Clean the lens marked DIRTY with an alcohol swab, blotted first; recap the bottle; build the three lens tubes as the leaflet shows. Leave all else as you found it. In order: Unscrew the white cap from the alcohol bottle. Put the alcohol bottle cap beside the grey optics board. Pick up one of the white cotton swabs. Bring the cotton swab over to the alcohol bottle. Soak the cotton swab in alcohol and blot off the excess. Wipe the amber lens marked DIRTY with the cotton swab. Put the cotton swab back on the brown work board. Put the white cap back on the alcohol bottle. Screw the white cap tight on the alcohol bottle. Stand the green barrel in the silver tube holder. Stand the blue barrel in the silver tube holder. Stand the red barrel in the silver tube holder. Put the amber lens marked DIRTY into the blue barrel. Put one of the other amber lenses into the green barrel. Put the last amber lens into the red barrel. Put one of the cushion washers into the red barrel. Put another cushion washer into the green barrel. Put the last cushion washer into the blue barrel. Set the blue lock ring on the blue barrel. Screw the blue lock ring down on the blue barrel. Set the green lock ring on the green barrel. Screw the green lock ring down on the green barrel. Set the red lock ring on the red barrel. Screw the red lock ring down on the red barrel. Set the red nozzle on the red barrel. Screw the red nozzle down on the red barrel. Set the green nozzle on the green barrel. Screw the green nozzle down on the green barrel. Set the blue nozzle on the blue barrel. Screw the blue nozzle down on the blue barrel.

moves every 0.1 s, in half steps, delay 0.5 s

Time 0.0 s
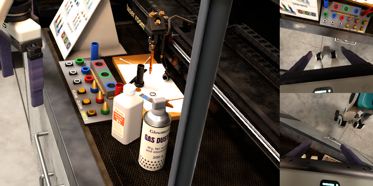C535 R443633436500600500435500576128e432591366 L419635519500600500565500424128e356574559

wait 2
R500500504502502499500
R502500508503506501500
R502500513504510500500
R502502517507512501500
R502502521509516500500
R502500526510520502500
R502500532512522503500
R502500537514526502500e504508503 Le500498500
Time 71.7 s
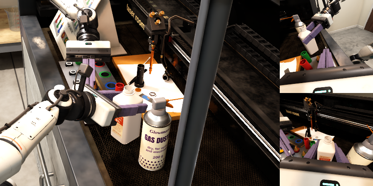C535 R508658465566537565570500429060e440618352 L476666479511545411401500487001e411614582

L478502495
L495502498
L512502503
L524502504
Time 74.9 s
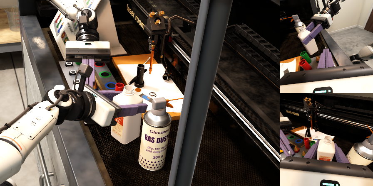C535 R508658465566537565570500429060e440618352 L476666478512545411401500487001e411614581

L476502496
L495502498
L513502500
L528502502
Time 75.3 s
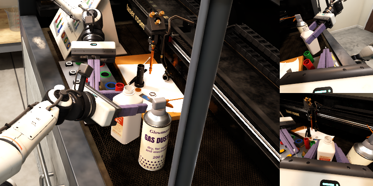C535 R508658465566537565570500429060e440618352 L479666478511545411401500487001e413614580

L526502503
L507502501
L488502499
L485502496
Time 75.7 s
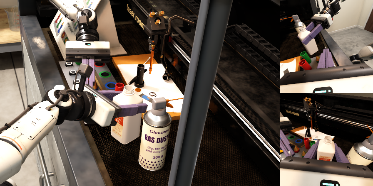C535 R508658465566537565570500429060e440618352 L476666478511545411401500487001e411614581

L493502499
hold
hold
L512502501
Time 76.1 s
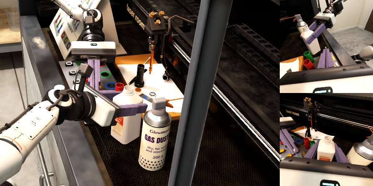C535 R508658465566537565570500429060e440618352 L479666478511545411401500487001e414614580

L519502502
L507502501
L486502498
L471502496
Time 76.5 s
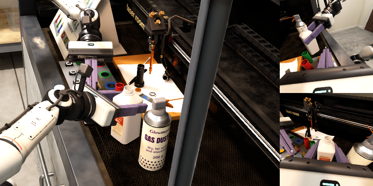C535 R508658465566537565570500429060e440618352 L478666478512545411401500487001e412614581

L474502497
L495502498
L516502501
L529502504
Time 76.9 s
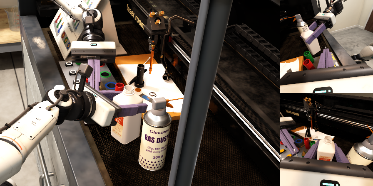C535 R508658465566537565570500429060e440618352 L479666478512545411401500487001e414614580

L526502503
L507502501
L485502496
L473502495
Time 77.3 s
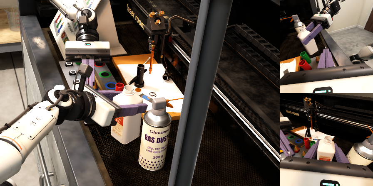C535 R508658465566537565570500429060e440618352 L476666478511545411401500487001e411614581

L473502495
L493502499
L514502502
L529502504
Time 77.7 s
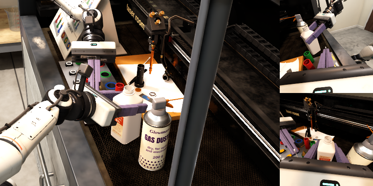C535 R508658465566537565570500429060e440618352 L479666478511545411401500487001e414614580

L526502503
L507502501
L488502497
L473502495
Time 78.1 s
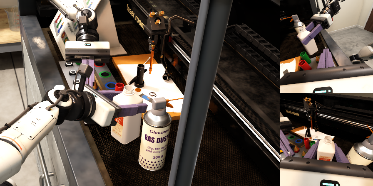C535 R508658465566537565570500429060e440618352 L476666478511545411401500487001e411614581

L473502495
L493502499
L516502501
L529502504
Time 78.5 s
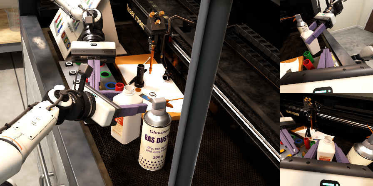C535 R508658465566537565570500429060e440618352 L479666478511545411401500487001e414614580

L528502502
L509502500
L486502498
L471502496
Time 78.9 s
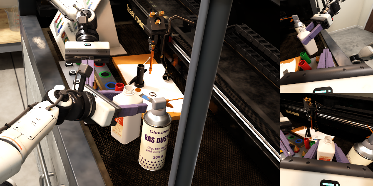C535 R508658465566537565570500429060e440618352 L476666478512545411401500487001e411614581

L473502495
L495502498
L516502501
L529502504
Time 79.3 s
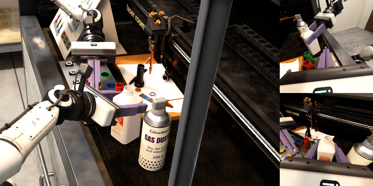C535 R508658465566537565570500429060e440618352 L479666478511545411401500487001e414615580

L527502505
L507502501
L486502498
L473502495
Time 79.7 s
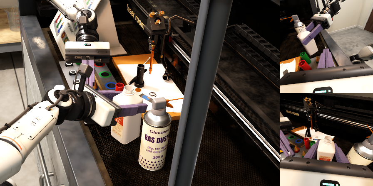C535 R508658465566537565570500429060e440618352 L476666477511545411401500487001e411614581

L473502495
L493502499
L514502502
L529502504
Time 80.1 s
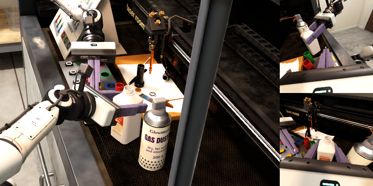C535 R508658465566537565570500429060e440618352 L479666478511545411401500487001e414615580

L528502502
L509502500
L486502498
L471502496
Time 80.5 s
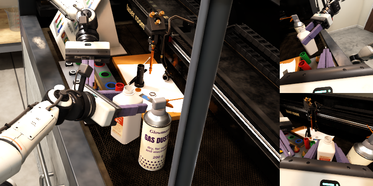C535 R508658465566537565570500429060e440618352 L476666477511545412401500487001e411614581

L473502495
L495502498
L516502501
L529502504
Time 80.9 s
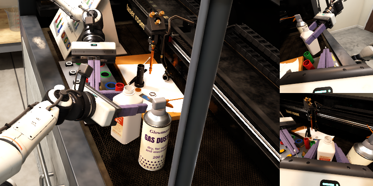C535 R508658465566537565570500429060e440618352 L480666478511545411401500487001e414615580

L526502503
L507502501
L486502498e492488506
L473502495e485488510
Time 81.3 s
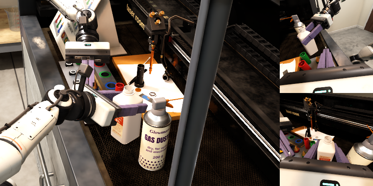C535 R508658465566537565570500429060e440618352 L476666477511545411401500487001e411614581

L473502495
L493502499
L514502502
L529502504
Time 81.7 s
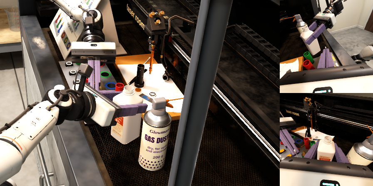C535 R508658465566537565570500429060e440618352 L479666477511545411401500487001e414615580

L528502502
L506502499
L486502498
L473502495
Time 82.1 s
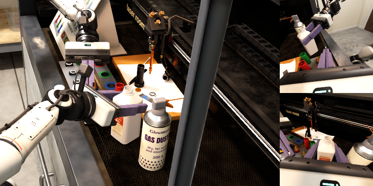C535 R508658465566537565570500429060e440618352 L476666477512545411401500487001e412614581

L473502495
L493502499
L514502502
L528502502
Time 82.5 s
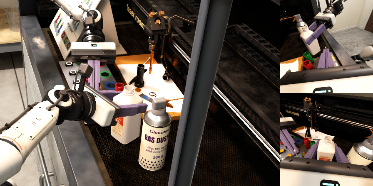C535 R508658465566537565570500429060e440618352 L479666477511545411401500487001e414614580

L526502503
L507502501
L486502498
L473502495
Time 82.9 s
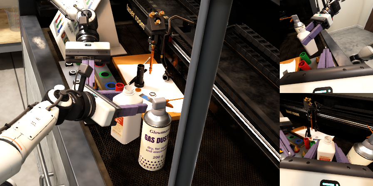C535 R508658465566537565570500429060e440618352 L476666477511545411401500487001e412614581

L473502495
L493502499
L514502502
L529502504
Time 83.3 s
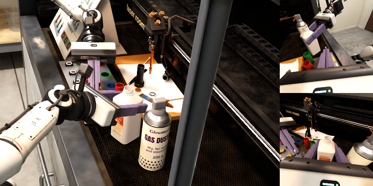C535 R508658465566537565570500429060e440618352 L479666477511545411401500487001e414614580

L526502503
L506502499
L488502497
L485502496
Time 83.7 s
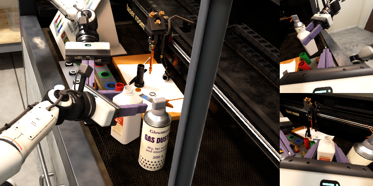C535 R508658465566537565570500429060e440618352 L476666477511545411401500487001e412614581

L493502499
hold
hold
L509502500
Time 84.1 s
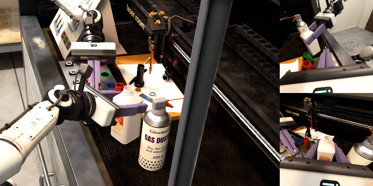C535 R508658465566537565570500429060e440618352 L479666477511545411401500487001e414614580

L516502501
L504502500
L487502500
L474502497
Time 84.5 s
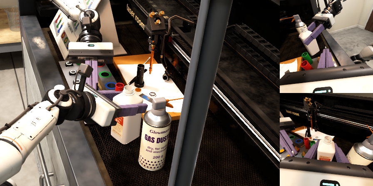C535 R508658465566537565570500429060e440618352 L478666477512545411401500487001e413614580

L473502495
L493502499
L514502502
L528502502
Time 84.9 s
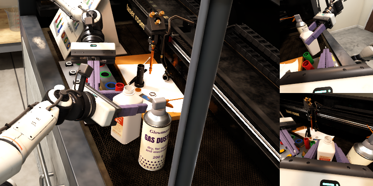C535 R508658465566537565570500429060e440618352 L479666477512545411401500487001e414614580

L526502503
L507502501
L488502497
L474502497
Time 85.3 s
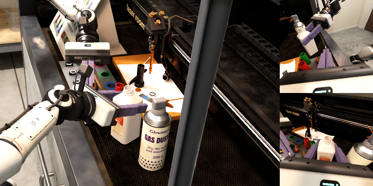C535 R508658465566537565570500429060e440618352 L476666477511545411401500487001e412614581

L474502497
L495502498
L513502500
L526502503
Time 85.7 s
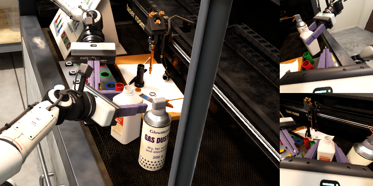C535 R508658465566537565570500429060e440618352 L479666477511545411401500487001e414615580

L526502503
L507502501
L488502497
L476502496
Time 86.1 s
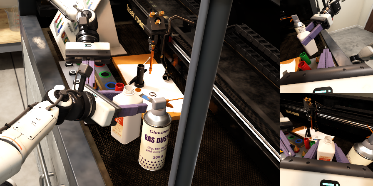C535 R508658465566537565570500429060e440618352 L476666476511545411401500487001e412614581

L476502496
L493502499
L513502500
L526502503
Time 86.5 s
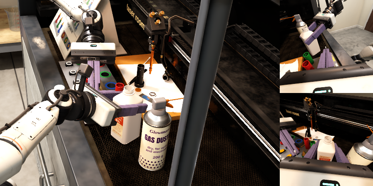C535 R508658465566537565570500429060e440618352 L479666477511545411401500487001e414615580

L523502502
L507502501
L488502499
L479502497
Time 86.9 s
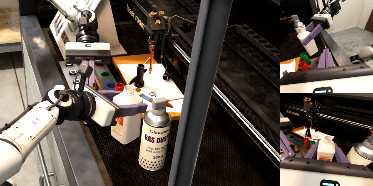C535 R508658465566537565570500429060e440618352 L476666476511545411401500487001e412614581

L476502496
L495502498
L513502500
L524502504
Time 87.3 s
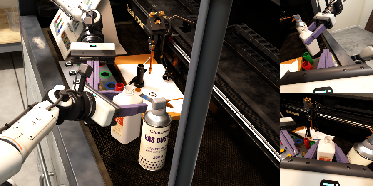C535 R508658465566537565570500429060e440618352 L479666476511545411401500487001e414615580

L521502503
L507502501
L490502498
L479502497
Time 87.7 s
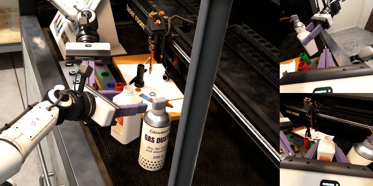C535 R508658465566537565570500429060e440618352 L476666476511545411401500487001e412614581

L476502496
L495502498
L513502500
L523502502e520494490
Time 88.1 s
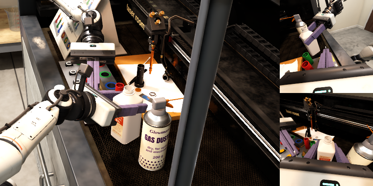C535 R508658465566537565570500429060e440618352 L479666476511545411401500487001e414615580

L521502503
L507502501
L490502498
L481502498
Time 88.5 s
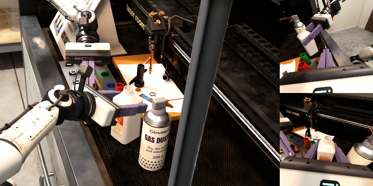C535 R508658465566537565570500429060e440618352 L476666476511545411401500487001e412615581

L479502497
L495502498
L509502500
L521502503
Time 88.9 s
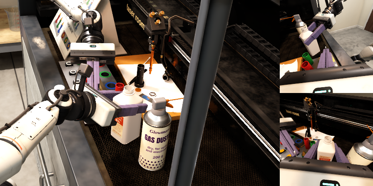C535 R508658465566537565570500429060e440618352 L479666476511545411401500487001e415614580

L521502503
L507502501
L490502498
L481502498
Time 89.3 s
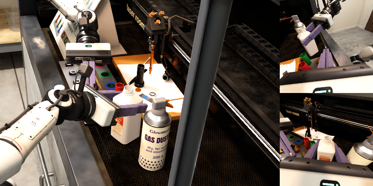C535 R508658465566537565570500429060e440618352 L477666476512545411401500487001e413614581

L479502497
L493502499
L510502502
L521502503
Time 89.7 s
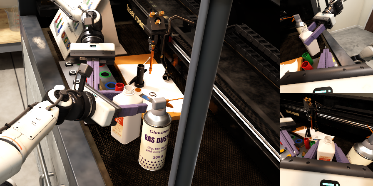C535 R508658465566537565570500429060e440618352 L479666476511545411401500487001e415614580

L521502503
L507502501
L490502498
L479502497
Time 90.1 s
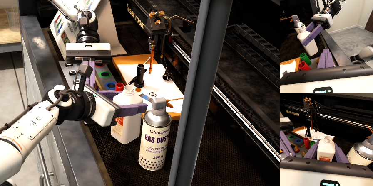C535 R508658465566537565570500429060e440618352 L476666476511545411401500487001e413614581

L479502497
L496502500
L512502501
L521502503
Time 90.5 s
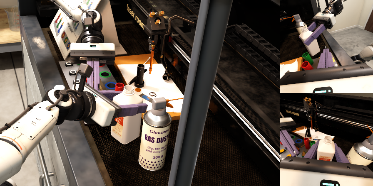C535 R508658465566537565570500429060e440618352 L479666476511545411401500487001e415614580

L521502503
L505502502
L488502499
L479502497
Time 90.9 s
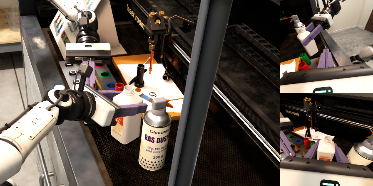C535 R508658465566537565570500429060e440618352 L476666476511545411401500487001e413614581

L480502496
L496502500
L512502501
L521502503
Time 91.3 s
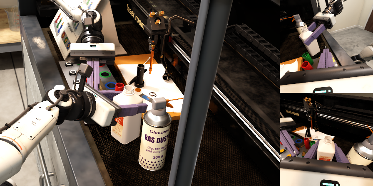C535 R508658465566537565570500429060e440618352 L479666476511545411401500487001e415614580

L521502503
L505502502
L490502498
L488502499
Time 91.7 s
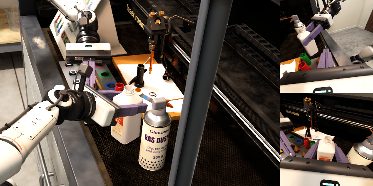C535 R508658465566537565570500429060e440618352 L477666476511545411401500487001e413614581

L493502499
hold
hold
L498498501
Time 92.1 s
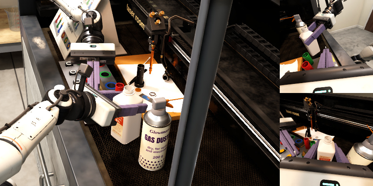C535 R508658465566537565570500429060e440618352 L479666476511545411401500487001e415614580

L499496503
L501494511
L501496520
L502498517
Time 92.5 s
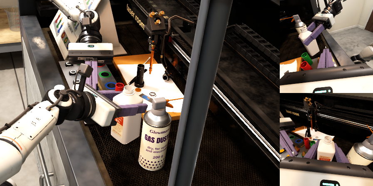C535 R508658465566537565570500429060e440618352 L478666476512545411401500487001e414614580

L501502506
L500504500
hold
L504502500
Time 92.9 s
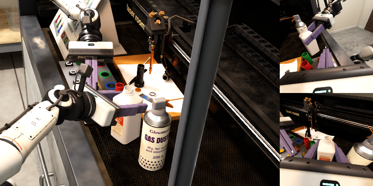C535 R508658465566537565570500429060e440618352 L478666478511545412401500487001e413614580

L507502501
L503502501
L494502501
L488502499
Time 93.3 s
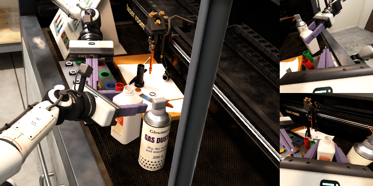C535 R508658465566537565570500429060e440618352 L478666479511545412401500487001e412614581

L490502498
L497502499
L504502500
L512502501
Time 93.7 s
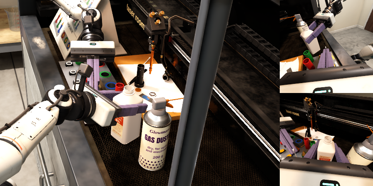C535 R508658465566537565570500429060e440618352 L479666479511545411401500487001e413614581

L512502501
L504502500
L496502500
L490502498
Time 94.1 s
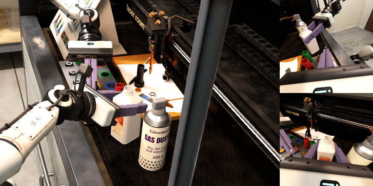C535 R508658465566537565570500429060e440618352 L477666479511545411401500487001e411614581

L490502498
L497502499
L505502502
L510502502
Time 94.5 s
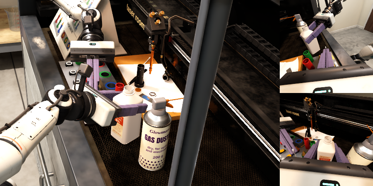C535 R508658465566537565570500429060e440618352 L479666479511545411401500487001e413614581

L512502501
L504502500
L496502500
L491502500
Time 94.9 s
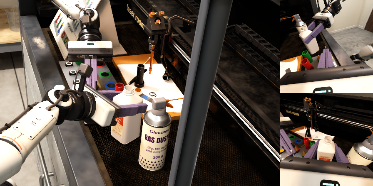C535 R508658465566537565570500429060e440618352 L477666479511545411401500487001e411614581

L490502498
L497502499
L504502500
L512502501
